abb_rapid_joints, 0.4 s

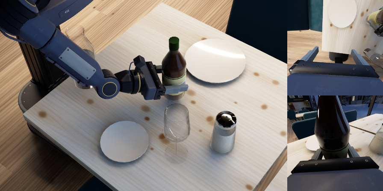R joints 24 69 14 81 84 41 24, 646 -95 842, 56 78 -26, 81 -58 0, 69. L joints -18 30 -2 85 -19 72 24, 497 132 1047, 0 0 -100, 0 -100 0, 110. Torso joints 524. Camera 1107 -783 1783, -42 47 -78, 79 61 -6
T_ROB_R: MoveAbsJ [24.0,68.7,13.9,81.1,84.0,41.4,23.6], vmax, fine, tool0;
T_ROB_R: g_MoveTo 69.2;
T_ROB_L: MoveAbsJ [-18.2,30.2,-1.9,84.7,-19.3,72.0,23.6], vmax, fine, tool0;
T_ROB_L: g_MoveTo 110.0;
Set_torso [523.8];

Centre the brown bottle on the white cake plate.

T_ROB_R: MoveAbsJ [15.0,73.5,12.9,73.2,77.2,42.4,32.6], vmax, fine, tool0;
T_ROB_R: g_MoveTo 59.3;
T_ROB_L: MoveAbsJ [-18.2,30.1,-1.9,84.8,-19.3,72.0,23.7], vmax, fine, tool0;
